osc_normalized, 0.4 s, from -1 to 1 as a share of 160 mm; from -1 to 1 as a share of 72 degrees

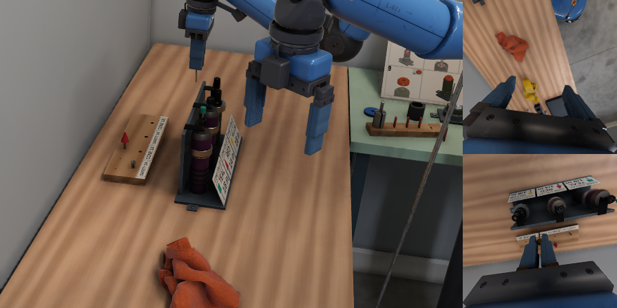R 240 -639 237, 1 -2 -100, 83 55 0, 11. L 626 -122 414, 0 0 -100, 0 100 0, 94. Base. Camera 1371 385 881, -68 -54 -50, -66 75 8

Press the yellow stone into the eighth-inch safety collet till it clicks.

[-0.327, 0.087, 0.076, -0.050, -0.011, 0.001, 1.00, 0.000, 0.000, 0.000, 0.000, 0.000, 0.000, -1.00, 0.000, 0.000, 0.000]
